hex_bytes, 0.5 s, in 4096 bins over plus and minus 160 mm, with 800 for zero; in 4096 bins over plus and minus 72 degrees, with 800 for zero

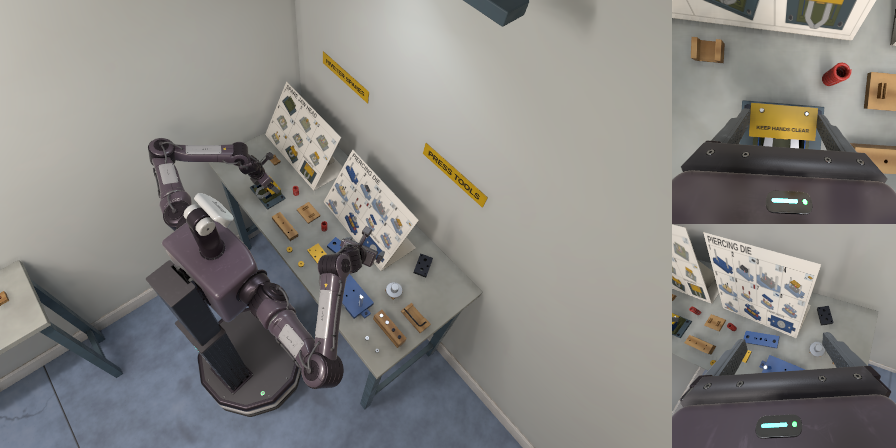R 116 1382 753, 30 73 61, 89 0 -45, 110. L -276 1681 1238, 31 92 23, 61 0 -80, 95. Base. Camera 2591, 1 85 52, 100 -1 0

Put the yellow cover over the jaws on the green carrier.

8008008008008008000007E87FF82F800800800398800800800
